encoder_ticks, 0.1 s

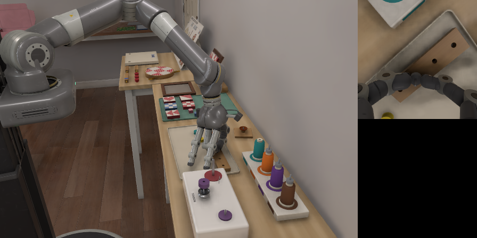R joints -33 72 -60 103 61 58 65, 608 -132 877, 6 -12 -99, -78 -62 2, 13, tips 0 -21 157, 30 121 160, 0 15 159, -30 121 160. Torso joints 871. Base. Camera 240 -997 1485, 23 86 -46, 96 -28 -4
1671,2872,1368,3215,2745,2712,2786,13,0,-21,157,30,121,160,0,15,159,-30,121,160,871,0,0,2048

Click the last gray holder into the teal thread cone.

1670,2853,1352,3212,2713,2730,2793,0,0,-10,152,30,113,166,0,-3,150,-30,113,166,871,0,0,2048
